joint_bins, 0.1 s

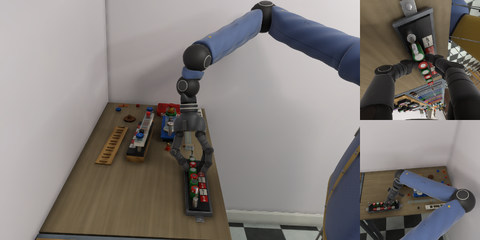R joints 103 34 -109 118 -57 23 -10, 576 -10 49, -30 32 -90, -95 -16 26, 30, tips 0 -17 175, 15 20 180, -15 50 178. Torso joints 591. Base. Camera 265 726 611, 40 -80 -45, -87 -48 8

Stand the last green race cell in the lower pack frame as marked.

128 128 128 128 128 128 128 50 128 121 129 128 140 130 128 128 128 128 128 128 128
